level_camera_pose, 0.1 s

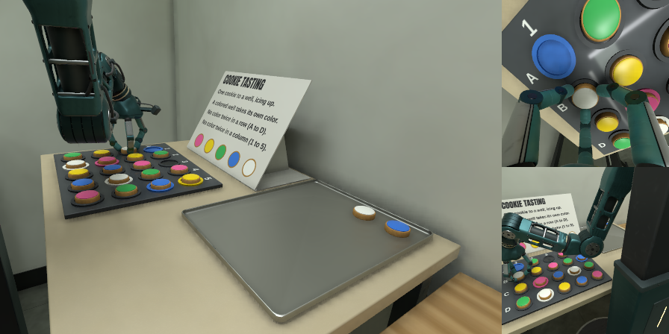R -364 265 882, 0 100 0, -52 0 -86, 41, tips 0 -29 152, 25 14 152, -25 14 152. Base. Camera 296, 2 33 94, 100 -5 0
R409566471500600500448500414041t500500500i500500500m500500500 B500500500

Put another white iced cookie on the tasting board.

R409566471500600500448500414044t500498500i501500500m499500500
